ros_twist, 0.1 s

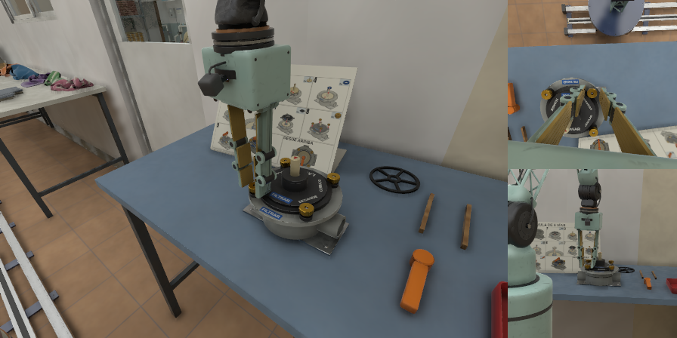R 581 -227 122, 0 0 -100, 17 98 0, 38. Base. Camera 276 -490 406, 64 55 -54, 62 -78 -6

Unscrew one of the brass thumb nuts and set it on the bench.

twist: {linear: {x: 0.000, y: 0.000, z: 0.000}, angular: {x: 0.00, y: 0.00, z: 0.00}}
gripper: {position: 0.013}
cmd_vel: {linear: {x: 0.000, y: 0.000}, angular: {z: 0.00}}
